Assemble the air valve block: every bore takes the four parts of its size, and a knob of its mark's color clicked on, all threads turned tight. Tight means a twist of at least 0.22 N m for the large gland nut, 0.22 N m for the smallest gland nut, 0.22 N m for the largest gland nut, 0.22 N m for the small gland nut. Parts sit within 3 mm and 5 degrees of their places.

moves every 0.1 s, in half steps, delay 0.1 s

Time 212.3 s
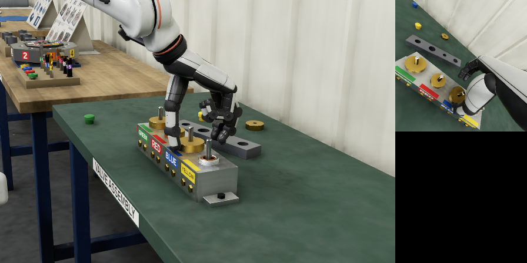C518 R510587513501600499584500555090t521504676i534616678m509616678r486557594l469556584e390497522

R562504532502494502500t503510500
R571502495502494500500t498514500
R554500457500492498500t493511500
R526498427498490498500t490507500
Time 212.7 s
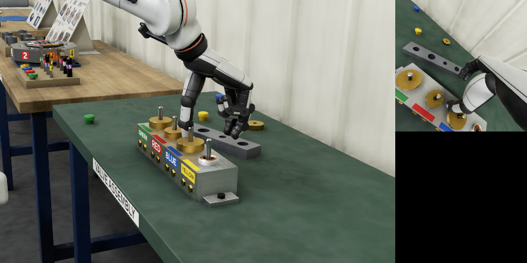C518 R523588515499600499582501558072t532523676i534616678m509616678r486557594l469556584e402503520

R481500425500490498500t487497500
R443500440500490498500t489488501
R421500468500492498500t494481501
R422500494500494498500t502479502
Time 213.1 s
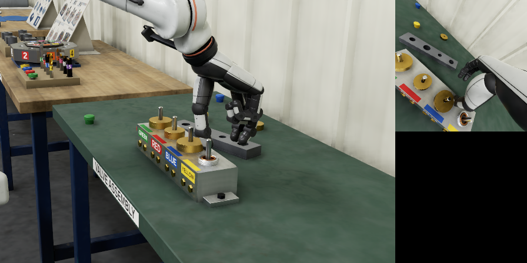C518 R516587503500600499578500563070t511525675i534616678m509616678r486557594l469556584e399501516

R443502505500496500500t507483501
R475498503500498502500t505497500
Rt504504500
Rt503506500
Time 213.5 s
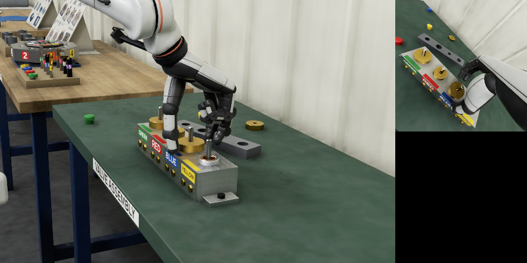C518 R508587503501600499576500565083t519511676i534616678m509616678r486557594l469556584e394499518

Rt501502500i500499500
R494498501t501505500i500495500m500495500
R490496501t500505500
R488494500t500505500i500495500m500495500
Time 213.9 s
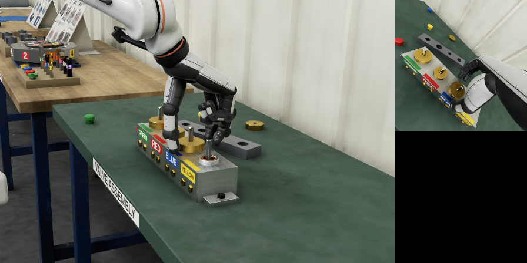C518 R508587504500600499576501565074t521517676i534613678m509613678r486557594l469556584e393499518

R488494500t500504500i500495500m500495500
R490494501t500504500i500495500m500495500
Rt500504500i500495500m500495500
Rt500504500i500495500m500495500
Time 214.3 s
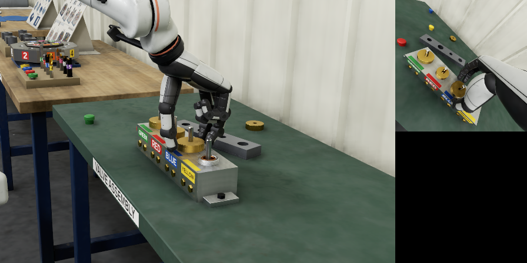C518 R506586503500600499576500565063t521523676i534606678m509607678r486557594l469556584e392498518

R500502500t500504500i500495500m500495500
Rt500504500i500495500m500495500
R498502502t500504500i500495500m500495500
Rt500504500i500501500m500495500
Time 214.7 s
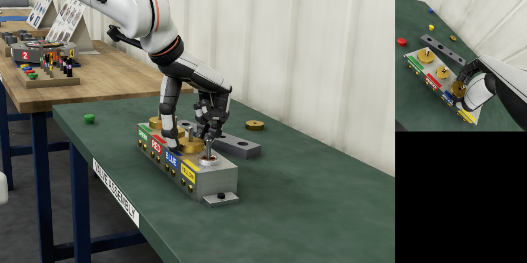C518 R506587503500600499576501565051t521528676i534600678m509601678r486557594l469556584e392498518

Rt500499500i500501500m500501500
Rt501511498i499493498m500495498r500500498l501500499
Rt502523495i498487497m500489496r500500496l501501496
Rt502531493i498484497m500485495r500500496
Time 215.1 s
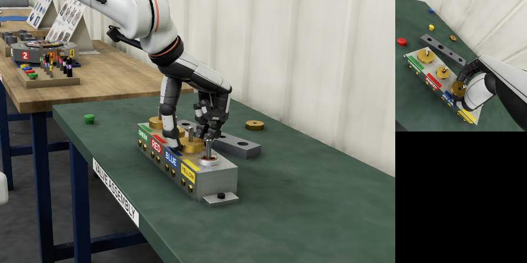C518 R506587503500600499576501565048t521531676i534599678m509600677r486557591l470556581e392498518

Rr500500496l501501496
Ri498484497m500485496r500500496l501501497
Ri498484496m500485495r500501496l500501497
R498498500500508500500r500501496l500501497
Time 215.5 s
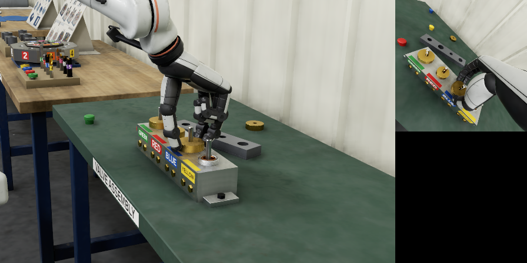C518 R506587503500600499577500564047t521531676i534599678m509599678r486558586l470558577e392498518

R498498500500522500500
R498498502498532500500t504529492r500501496l500501497
R498498500498534500500
R498498500498530500500t508530493m499484495r499501497l500501497
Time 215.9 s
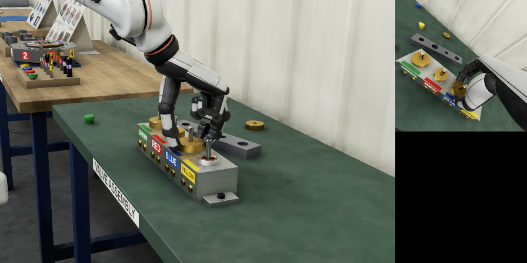C518 R506587504499600500587501549047t516531676i535598678m510600678r486558582l469559574e387496521

R498498498498522500500
R498498498498514498500t511530493m498483495r499502498
R498498500500496500500
Rt512530493r500502499
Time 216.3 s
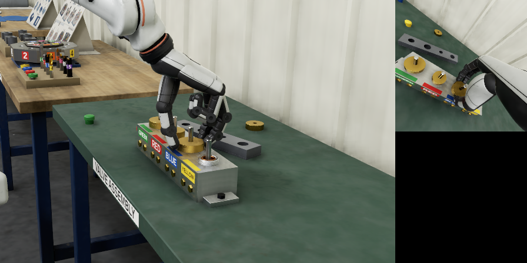C518 R506587504500600500591500542045t521532676i534597678m509600678r486560580l469560572e385495522

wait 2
Rt503529492
Rt502517496i499492498m500490497
R498498498498500500500t500503500i500499500m500498500
R498498498498498500500t500499500i500501500m500501500
Rt500499500i500501500m500501500
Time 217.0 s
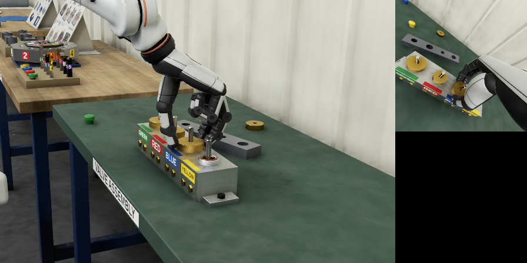C518 R506587504500600499590501544047t523531677i535598678m509601678r486561579l469560572e386495522

Rt500498500i500502500m500502500
R498492500t500498500i500502500m500502500
R499482504t499493500i499509500m500507500r500498503l501498503
R503466510500498500500i499510500r500499505l500498505
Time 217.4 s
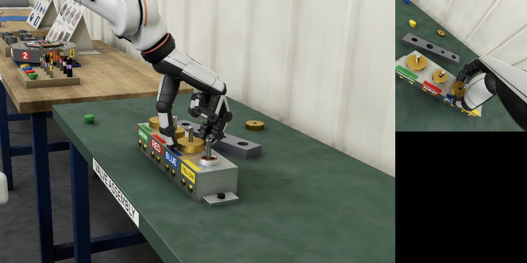C518 R506586504500600499590501544053t523528677i535601678m509604678r486561579l469560572e386495522

R511456524500496500500t499496500i499507500r500496507l501497508
R522452545500496500500t499499500i500502500r500498508
R532460567500494500500r500499506l500500504
R540474582500494500500t499500500r500501505l500500502
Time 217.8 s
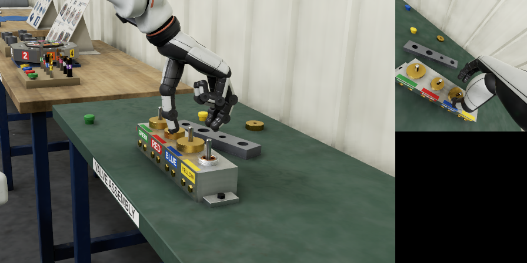C518 R510576513500600499588501547066t522523677i534610678m509610678r486557590l469556581e387495524

R545488590500492500500r500500503l500500502
R548500597500492498500r500500503l501500502
R548508597502492498500l501500502
R548514595502490498500
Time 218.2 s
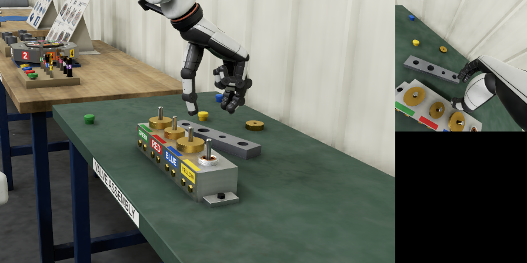C518 R521576533499600499585502552066t521523677i534610678m509610678r486557594l470556584e394498527

R548518595502490498500l500499501
R546522595500490498500
R547524593501490496500
R546528595502490496500
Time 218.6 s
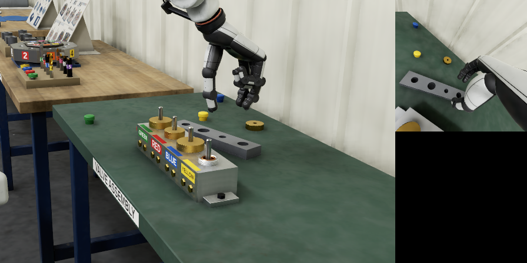C518 R530580552498600498581502558066t521523677i534610678m509610678r486557594l469555585e406504532

R545530592502492496500
R545534590502492496500
R543534586502492496500
R540536580502494498500
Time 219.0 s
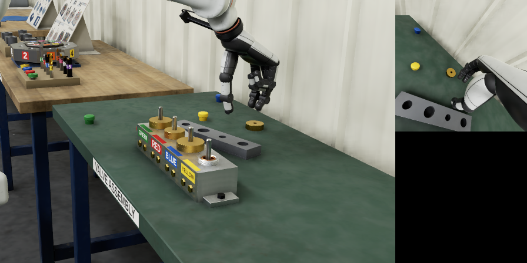C518 R541588574499600499577502564066t521523677i534610678m509610678r486557594l469555585e417512538

R534532567502494498500
R526530552502496496500
R517524537
R509516521
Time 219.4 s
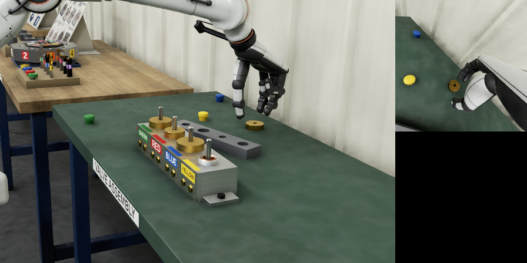C518 R547594585499600499575501566066t521523677i534610678m509610678r486557594l469555585e425520543

R505510511
R502504502
R500502500
hold
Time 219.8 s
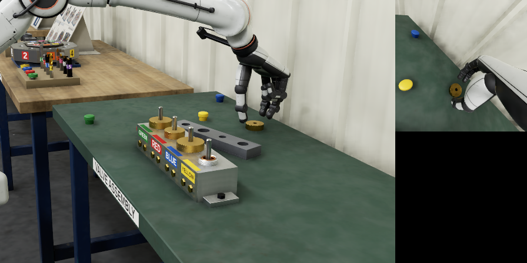C518 R548596588500600500575500566066t521523677i534610678m509610678r486557594l469555585e425521544

R498498500500498500500
hold
hold
R496512499t500505500i500495500m500495500
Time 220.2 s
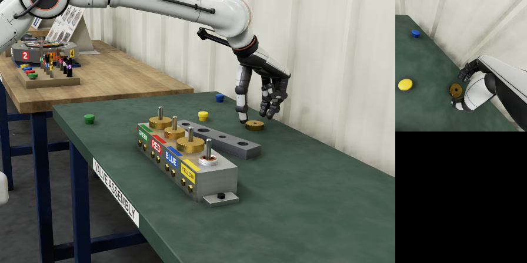C518 R548597588500600500575500567066t521523677i534610678m509610678r486557594l469555585e426522544

R496524499m500494500
R496526499t500505500i500495500m500494500
R498514500t500504500i500495500m500494500
R498506500t500504500i500495500m500494500
